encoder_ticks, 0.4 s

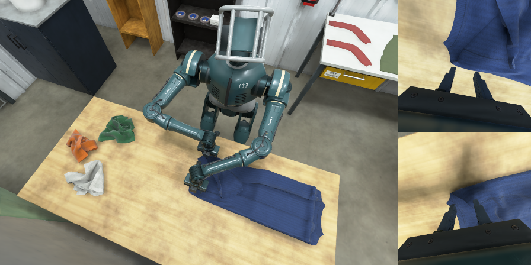R joints 82 20 -100 108 -101 80 -90, 367 -20 879, 1 1 -100, 1 100 1, 41. L joints 81 1 -93 55 78 -78 55, 572 -19 883, 13 0 -99, 2 100 0, 42. Torso joints 408. Base. Camera 762 96 1936, -43 -18 -88, -34 94 -3
2984,2277,914,3280,896,2961,1027,41,2967,2055,990,2670,2935,1165,2670,42,408,0,0,2048

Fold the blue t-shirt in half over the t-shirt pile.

2937,2293,872,3267,837,2917,1016,41,2915,2013,976,2602,2906,1215,2656,42,408,0,0,2048
